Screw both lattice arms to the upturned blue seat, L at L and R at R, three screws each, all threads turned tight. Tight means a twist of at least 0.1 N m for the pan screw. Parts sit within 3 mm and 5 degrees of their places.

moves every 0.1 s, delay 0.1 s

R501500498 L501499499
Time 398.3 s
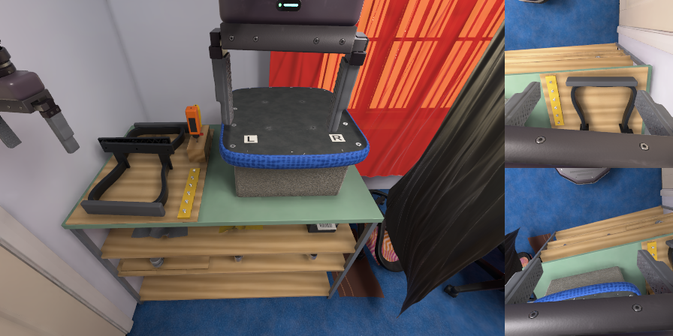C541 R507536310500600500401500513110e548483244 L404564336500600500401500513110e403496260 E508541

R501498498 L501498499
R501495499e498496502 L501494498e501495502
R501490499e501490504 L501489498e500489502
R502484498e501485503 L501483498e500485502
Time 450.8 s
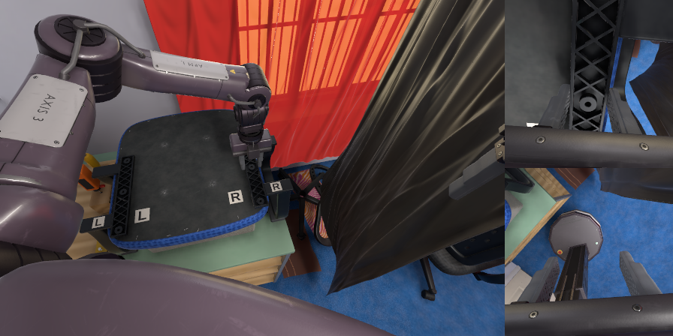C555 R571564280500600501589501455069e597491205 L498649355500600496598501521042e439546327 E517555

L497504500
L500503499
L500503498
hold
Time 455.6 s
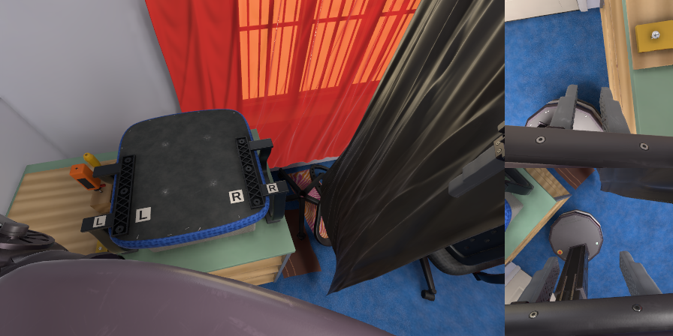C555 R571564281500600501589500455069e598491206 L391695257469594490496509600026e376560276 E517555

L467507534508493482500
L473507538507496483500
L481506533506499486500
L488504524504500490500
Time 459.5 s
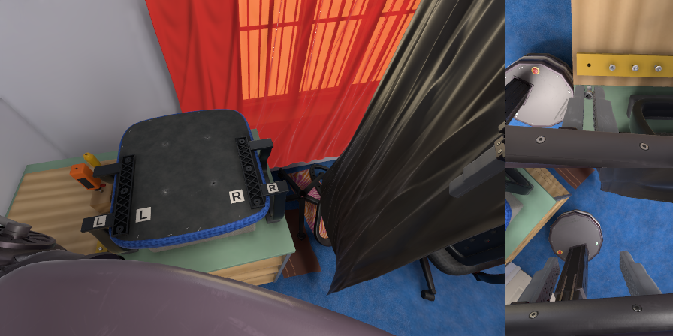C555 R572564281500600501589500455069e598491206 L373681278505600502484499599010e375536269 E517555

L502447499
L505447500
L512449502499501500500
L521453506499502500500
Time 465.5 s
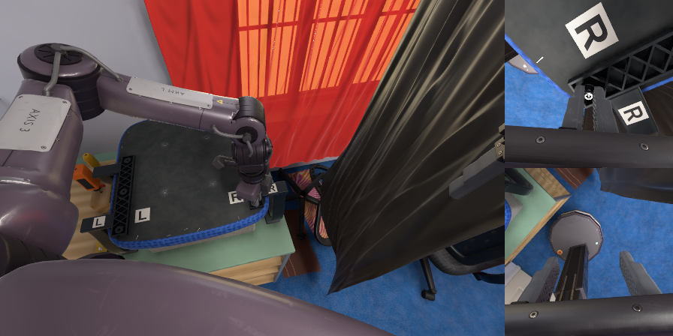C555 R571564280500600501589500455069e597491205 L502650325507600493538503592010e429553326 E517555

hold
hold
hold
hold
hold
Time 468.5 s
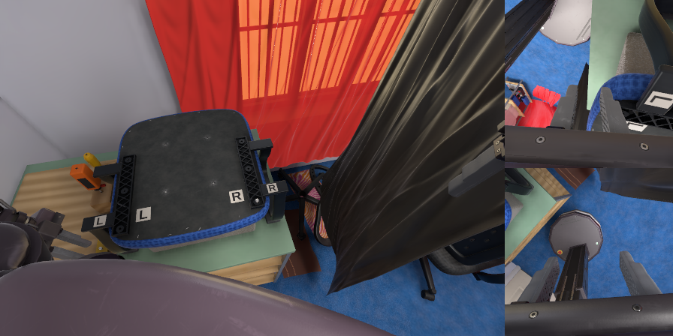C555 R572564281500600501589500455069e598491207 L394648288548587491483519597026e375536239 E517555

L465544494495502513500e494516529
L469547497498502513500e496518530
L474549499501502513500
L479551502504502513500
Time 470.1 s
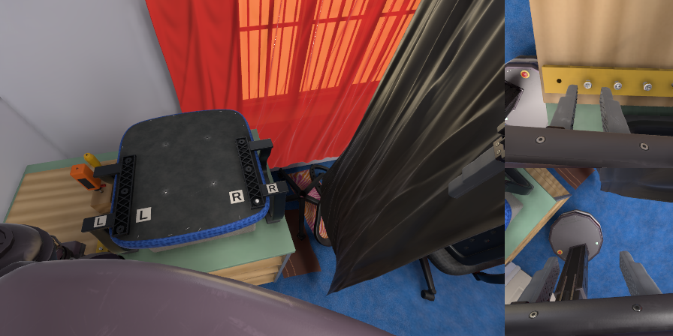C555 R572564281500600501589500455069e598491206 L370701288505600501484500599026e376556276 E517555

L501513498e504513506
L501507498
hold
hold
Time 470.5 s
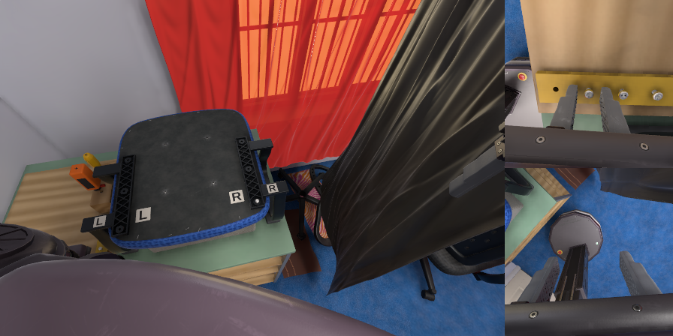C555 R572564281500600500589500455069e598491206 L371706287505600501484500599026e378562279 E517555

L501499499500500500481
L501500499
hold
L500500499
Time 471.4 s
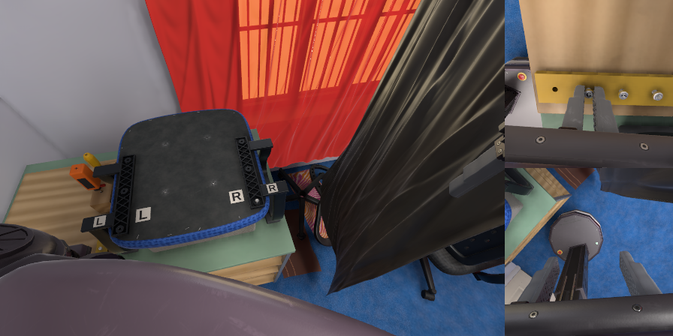C555 R571564281500600501589500455069e598491206 L371706288505600501484500599010e378562280 E517555

L500476499
L501464500
Re500499501 L501455498e492462473
L501449498
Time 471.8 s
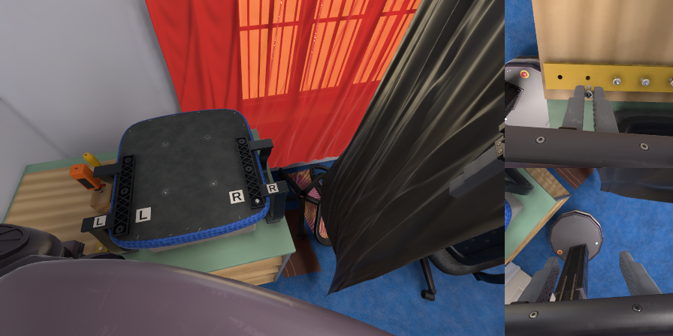C555 R572564281500600500589500455069e598491206 L371697288504600501484499599010e375553273 E517555

L500447499
L501446500
L501446499
L503446500e510463470
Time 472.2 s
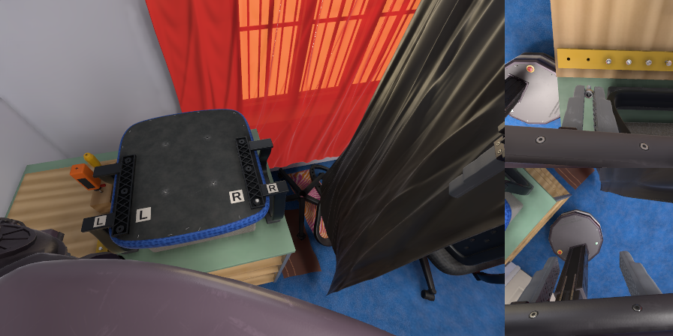C555 R572564281500600500589500455069e598491206 L371671288504600501484499599010e374534259 E517555

L505447502e512467471
L512449508500502499500e513472476
L519454514500503499500
L529464521499504500500
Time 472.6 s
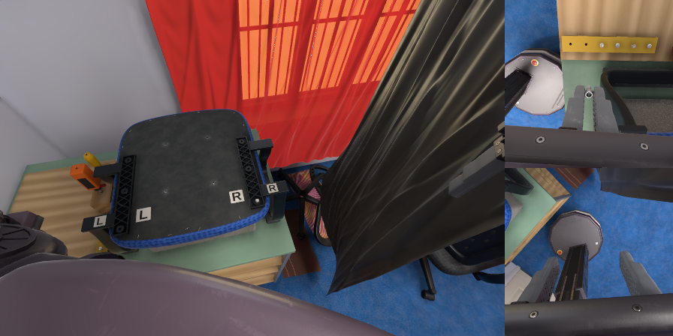C555 R572564281500600501589500455069e598491207 L374649291505600502486499599010e380519247 E517555

L536475527499504500500
L540486531500505499500
L542495532500505499500
L542499532500505500500
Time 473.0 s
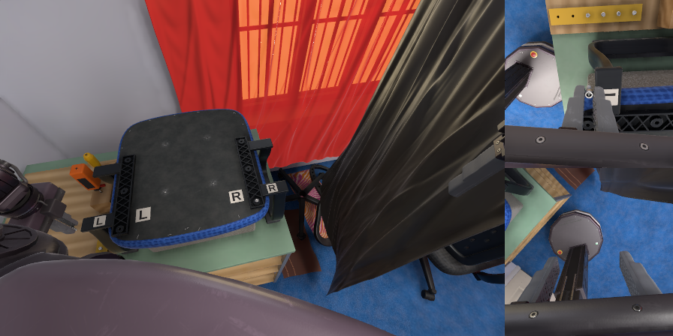C555 R571564281500600501589500455069e597491207 L389639303505600501493500600010e380517248 E517555

L543500532500506500500
L543500532500506500500
L543500532500505500500
L543500532500505499500
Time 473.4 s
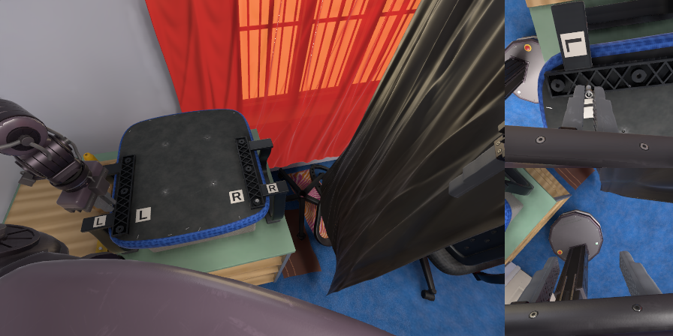C555 R571564281500600501589500455069e598491206 L408640318505600500502500600010e376528261 E517555

L542501533501506499500
L542501532501506500500
L541500531500505500500
L535500526500504500500e517542537
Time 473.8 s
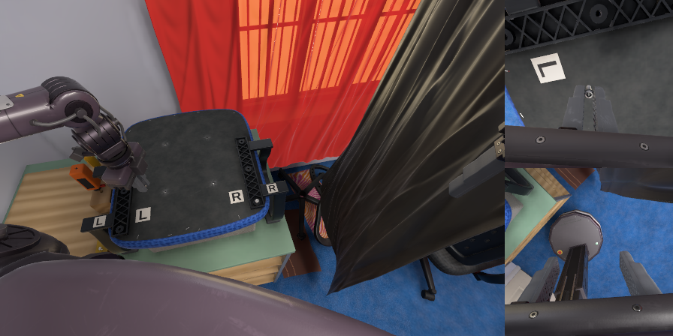C555 R571564281500600501589500455069e598491206 L427640333506600500510500599010e376548277 E517555

L529500520500504500500e516521530
L525499517501504500500e517508529
L528499520501504501500e521504533
L535499527500505501500e528503539
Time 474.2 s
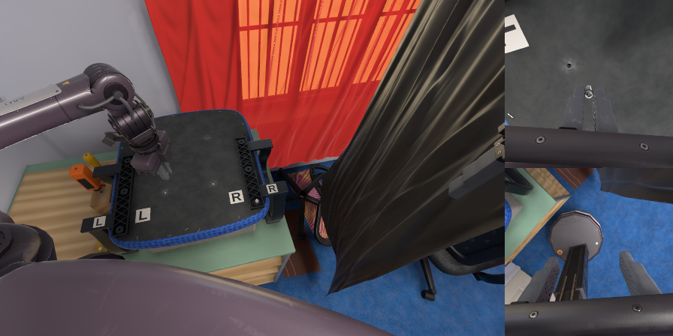C555 R571564281500600501589500455069e598491205 L439641342505600499516500599010e383560291 E517555

L542500532500505500500e535499543
L544501533500505500500e539496541
L543500532500506500500e541491537
L542499531501506500500e544486534
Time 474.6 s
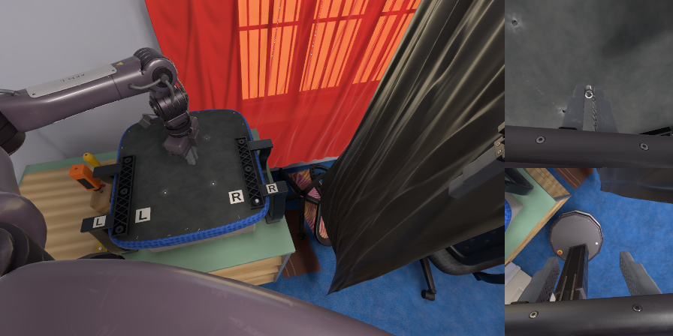C555 R571564281500600500589500455069e597491205 L457641357505600498524501597010e397560308 E517555

L542499531501505499500e547482531
L542500531501505499500e552481529
Re498499503 L541499531501506500500e557482523
L540499531501506500500e560486518
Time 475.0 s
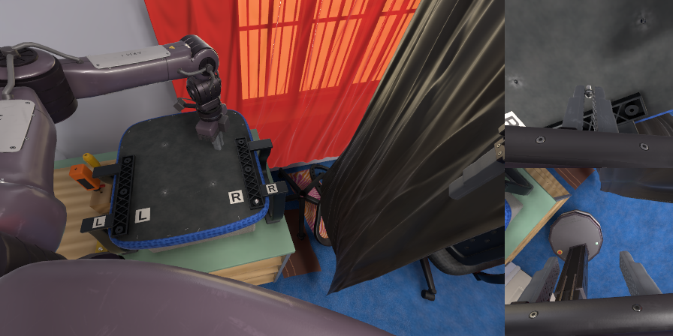C555 R571564280500600501589500455069e597491205 L473642369505600498531500595010e418553322 E517555

L535499528500504500500
L527499521500503500500
L516500511501502500500
L505500503
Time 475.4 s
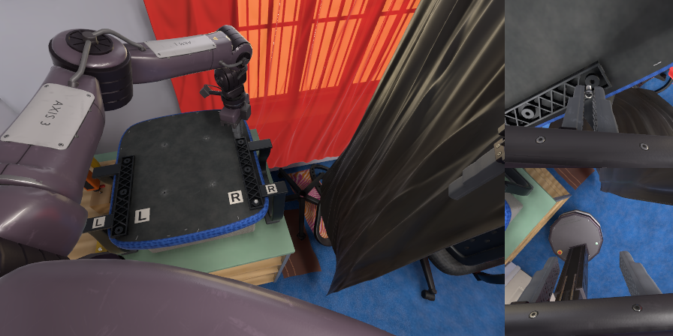C555 R571564280500600501589500455069e597491205 L488642382505600497538501593010e441550327 E517555

hold
hold
hold
hold
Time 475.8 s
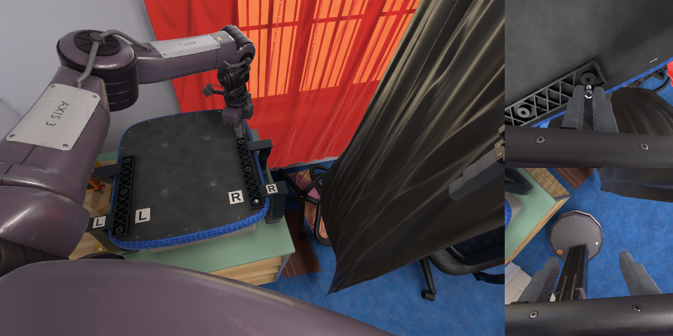C555 R571564280500600501589500455069e597491205 L490642383505600498538500592010e443550328 E517555

L501506498
L500512498
L499512498
L499509498
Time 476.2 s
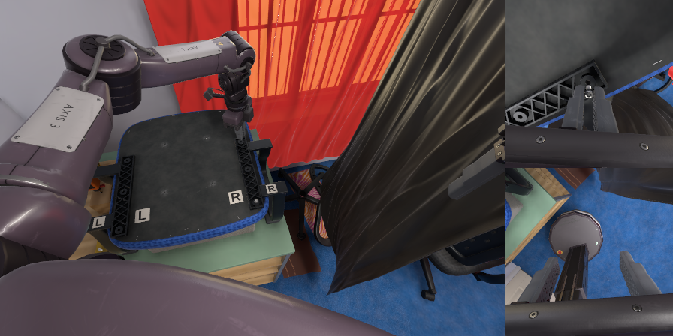C555 R571564280500600501589500455069e597491205 L490645383505600498538500592010e444552327 E517555

L499508498
L499507498
L499506499
L499505499
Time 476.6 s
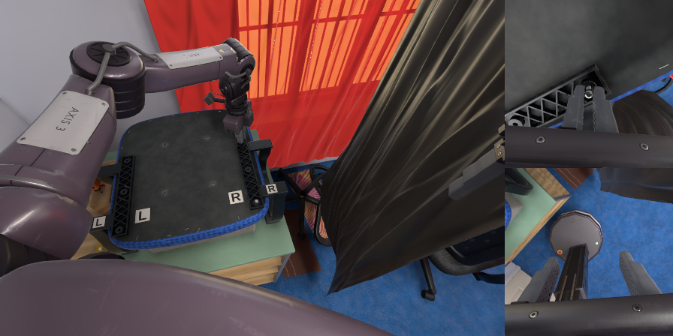C555 R571564280500600501589500455069e597491205 L490649383505600498538500592010e445554327 E517555

L499503498
hold
hold
L500500499500500500516
hold
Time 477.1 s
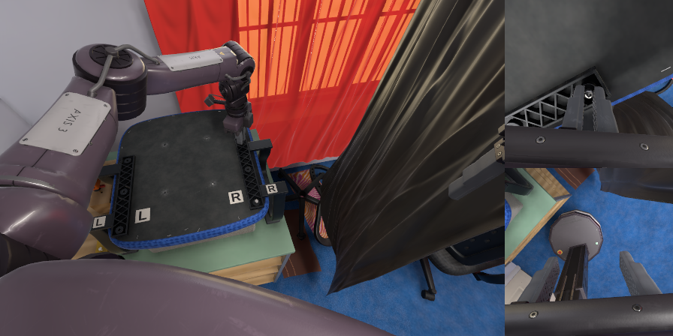C555 R571564280500600501589500455069e597491205 L490650383505600498538500592010e445555327 E517555

hold
hold
hold
L499499498
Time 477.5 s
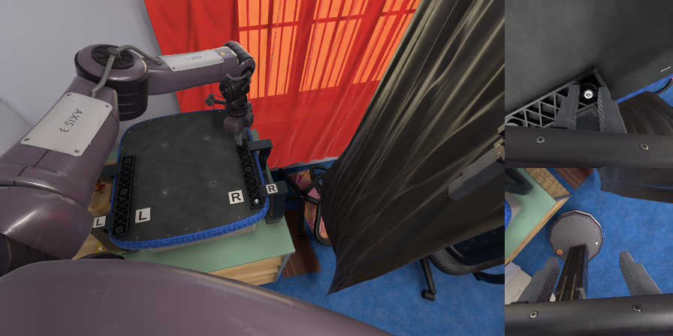C555 R571564280500600501589500455069e597491205 L490650383505600498538500592026e445555328 E517555

L497492497500500499500
L493480497499499498500
L481478494498496496500
L464487490496493492500
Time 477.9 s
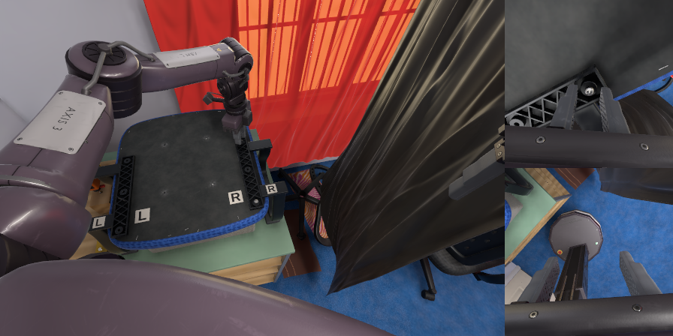C555 R571564280500600501589500455069e597491204 L489648382505600498538500592026e442553327 E517555

L451495487495491489500
L447498485496490489500
L448498484497490490500
L450497484498491490500
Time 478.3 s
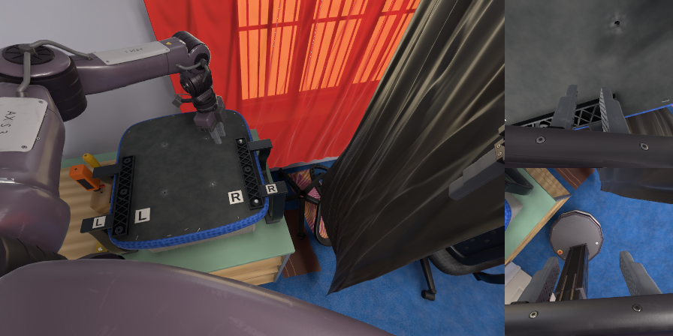C555 R571564280500600501589501455069e597491205 L473643379518598494528501596026e418553322 E517555

L452497483500491491500e454499471
Re499499504 L452498482501491493500e458499468
L451497482501491494500
L451497481501492495500
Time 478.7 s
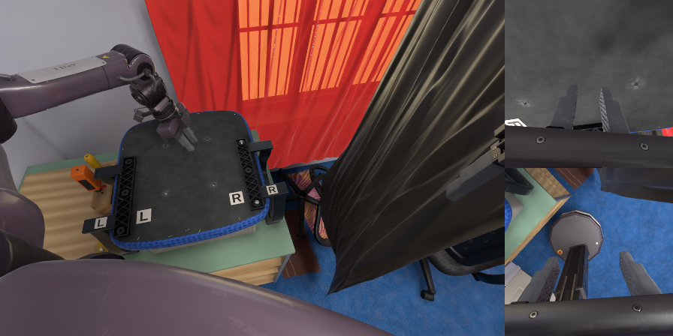C555 R571565280500600501589500455069e598492205 L451644372533594496514499599026e397554308 E517555

L452495481502492496500
L451496479502492498500
L451496479502493499500
L451496479502493500500
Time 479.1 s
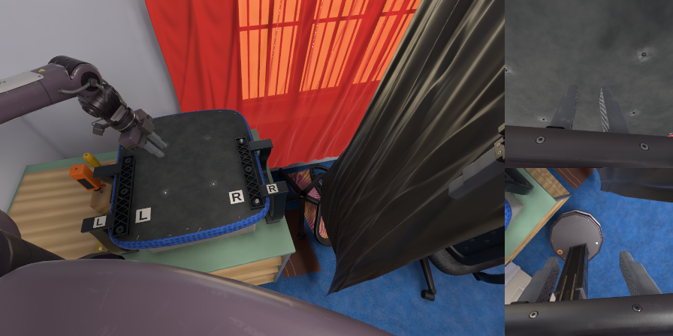C555 R571564280500600500589500455069e598491205 L427641363539592504499496600026e383553291 E517555

L452495478502494501500
L452496477501495501500
L451497477500495502500
L450499476499495504500
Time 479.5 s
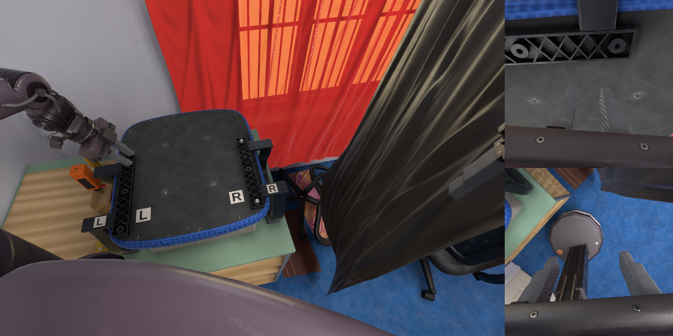C555 R571564281500600501589500455069e598491206 L405640354538592510490493599026e376552276 E517555

L451501475498496505500e496502483
L453505474496496506500
L455511472495497507500
L458520470494498508500
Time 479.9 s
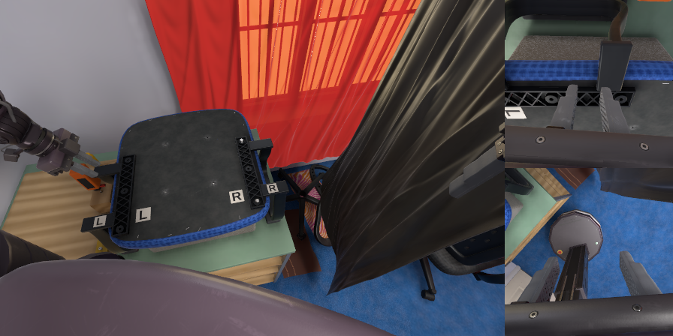C555 R572564281500600501589500455069e598491206 L383640344531594510483496598026e374552267 E517555

L466529469492499508500
L475537470491500507500
L483542471492501507500
L488545471494502506500
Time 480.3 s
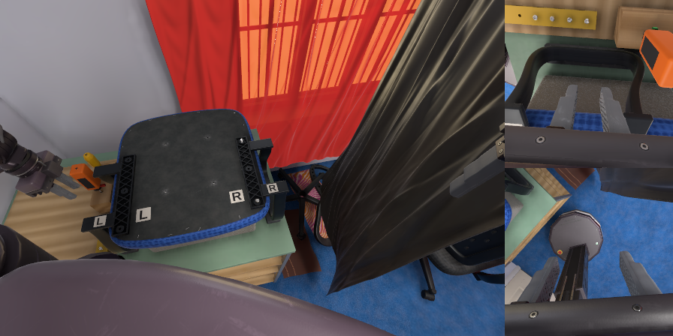C555 R572564281500600501589500455069e598491206 L367653331521598499482505598026e374551268 E517555

L493545469496501505500
L497544468498501504500
L500542468500501504500
L503542467502501504500
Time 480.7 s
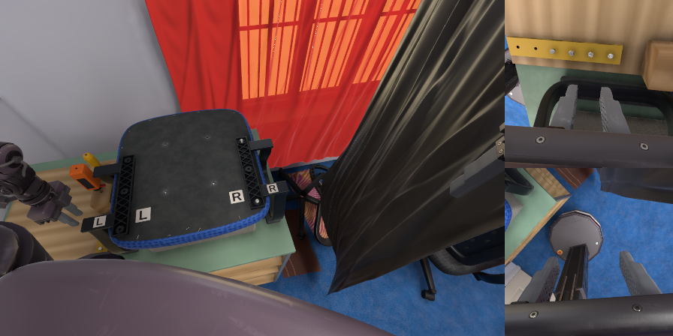C555 R572564281500600501589500455069e598491205 L363673318513599491483511598026e375553272 E517555

L506541468504501504500
L509539469505501504500
L510532472506501503500
L510523477506500502500
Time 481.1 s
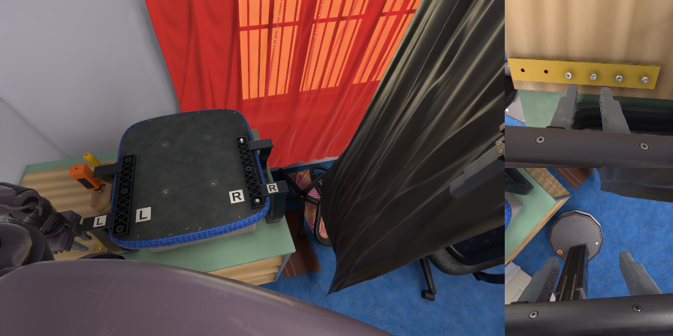C555 R572564281500600501589500455069e598491206 L365692304507600495484506599026e376555276 E517555

L508513485504500501500
hold
hold
L501499500
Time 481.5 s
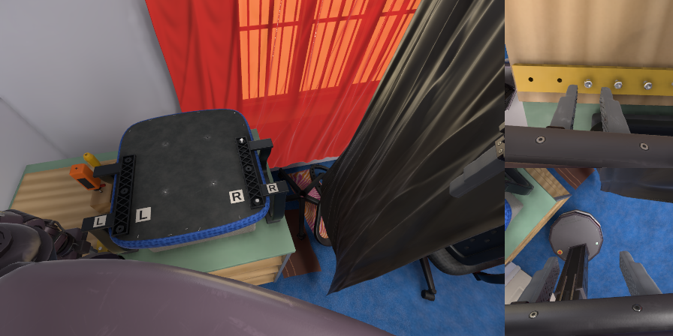C555 R572564281500600501589500455069e598491206 L368699298505600501484500599026e377557277 E517555

hold
L501504499
L501512498
L502516498
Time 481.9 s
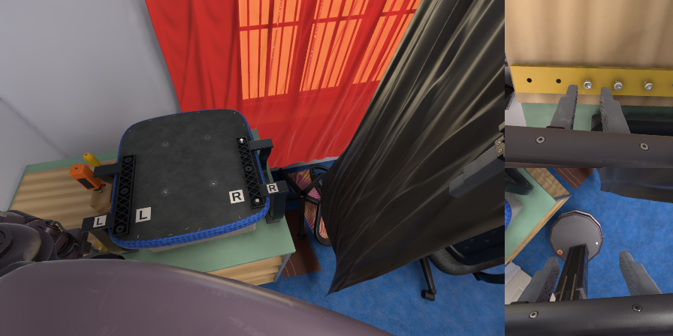C555 R572564281500600501589500455069e598491206 L368701298506600501484500599026e377558278 E517555

L501514499
L501509499e503510503
Le500506499
hold
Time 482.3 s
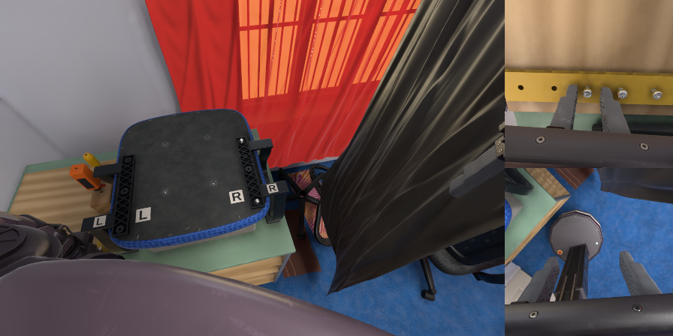C555 R572564281500600500589500455069e598491206 L369706298506600501484500599026e379563282 E517555

L500499500
L500499499500500501481
L501500499
hold
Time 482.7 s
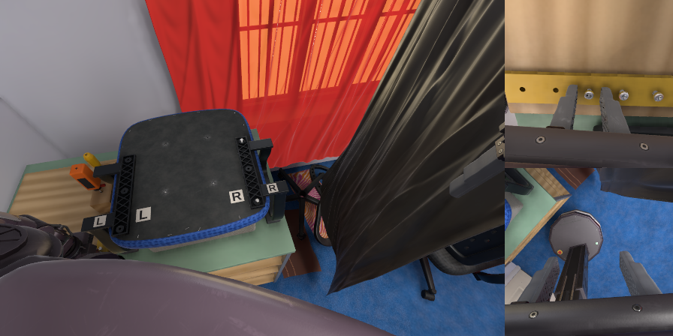C555 R572564281500600501589500455069e598491206 L368706297505600501484500599026e379563282 E517555

hold
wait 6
L501499499
hold
hold
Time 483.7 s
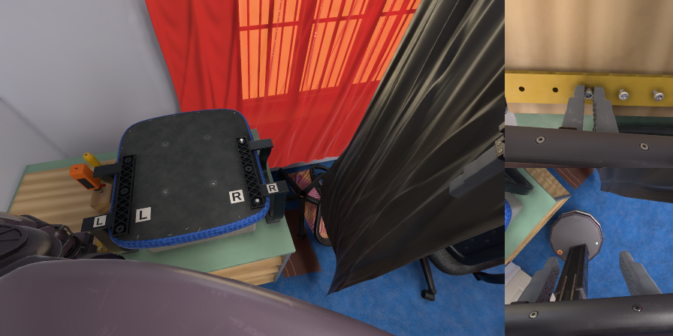C555 R572564281500600501589500455069e598491206 L369707297505600501484500599010e379563282 E517555

L501488499
L501475499
L500463499
L501456499
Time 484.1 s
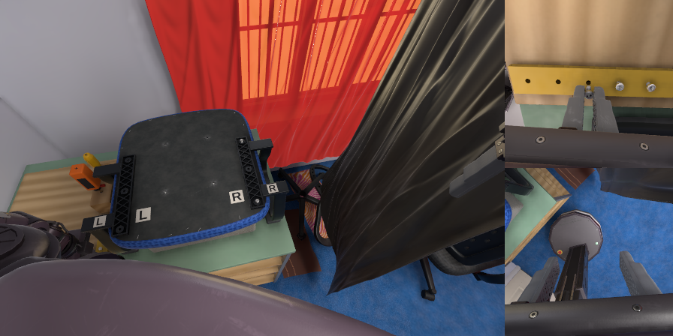C555 R572564281500600500589500455069e598491206 L369700297505600501484500599010e377559278 E517555

L501450499e492465465
L501447498e496464466
L500446499e499467465
L501446500
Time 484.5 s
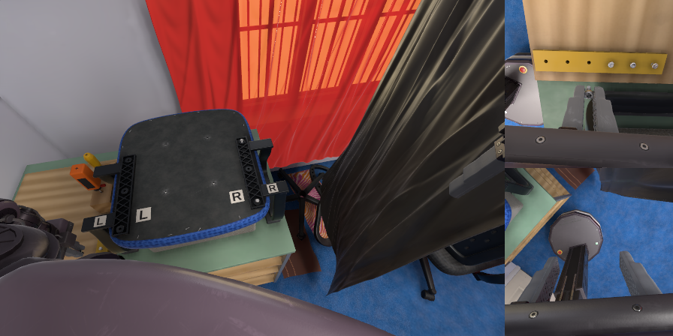C555 R572564281500600500589500455069e598491206 L369677297504600501485500599010e373543263 E517555

L503446500
L505447500500500499500
L512450504500501499500
L522454508500502500500
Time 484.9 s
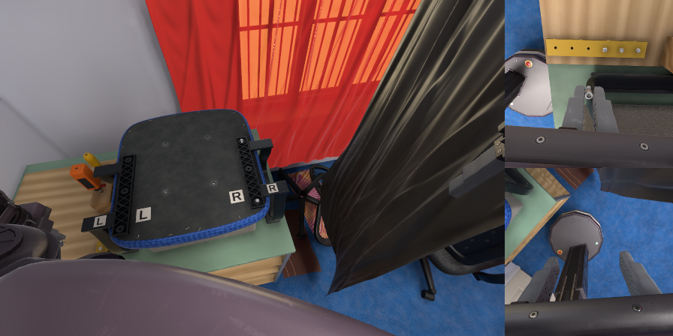C555 R572564281500600500589500455069e598491206 L370654298505600501485499599010e375530249 E517555

L533464513500504500500
L541474517500505499500
L546485520499506499500
L549494521499506500500e493515520
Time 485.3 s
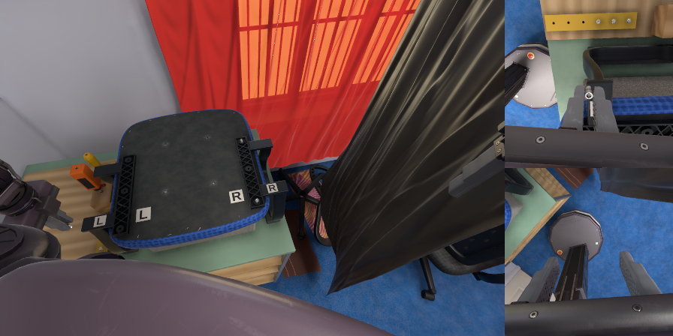C555 R572564281500600501589500455069e598491207 L385640305505600501491499600010e377525244 E517555

L550499521500506500500e492521524
L549500521501506500500
L549501520500506500500
L550501519500506499500
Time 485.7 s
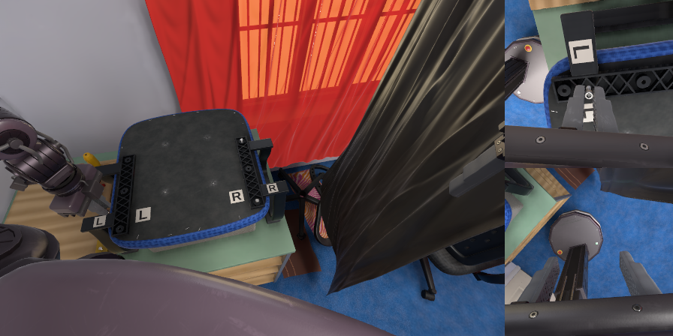C555 R571563281500600500589500455069e598491206 L406639315505600500501500600010e375532254 E517555

L550500520500506499500
L550500521500506500500
L549500521500506500500
L549500520500506500500
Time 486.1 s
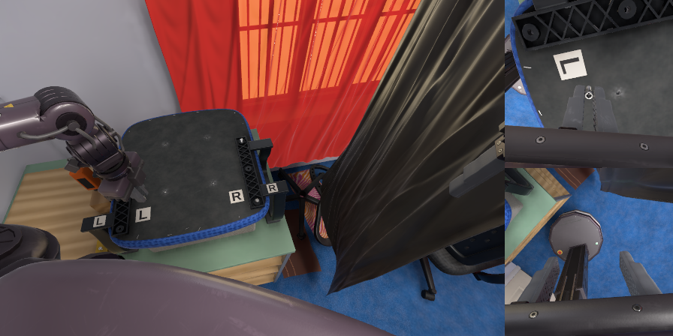C555 R571563281500600501589500455069e597491206 L428640324505600500510500599010e375546272 E517555

L547500519500505500500
L544500518501505500500e524523542
L545500518501506500500e528509543
L547499519501506500500e534503545
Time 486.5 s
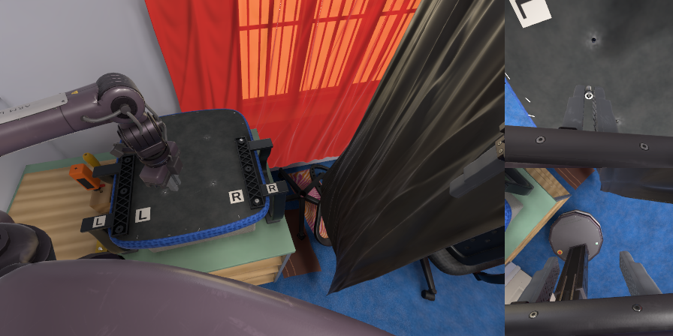C555 R571563281500600501589500455069e597491205 L446640332506600499517500599010e383560291 E517555

L549500519500506500500e539501544
L549500520500506500500e540495540
L549500520500506500500e543487537
L549500520500506500500e547483534
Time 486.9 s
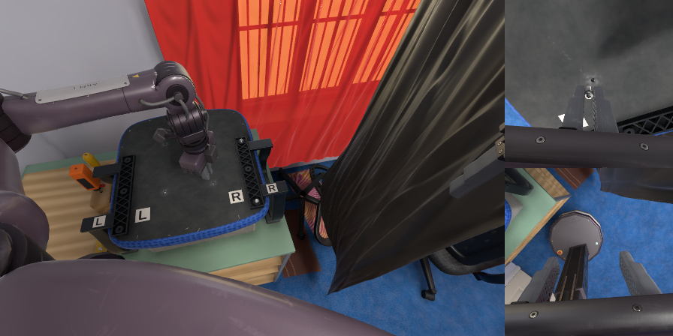C555 R571564281500600501589500455069e597491205 L470640342505600499528500596010e399560310 E517555

L548500519500506500500e550481530
Re499499502 L546500519501506499500e549479524
L538499516501505499500e542481516
L528499512501503500500e534485511
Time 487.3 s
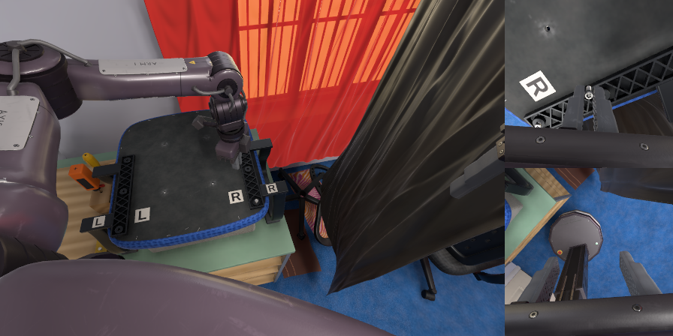C555 R571563280500600501589500455069e597491205 L490641351505600498536500593010e420551323 E517555

L516500506500502500500e522493506
L506499501
hold
hold
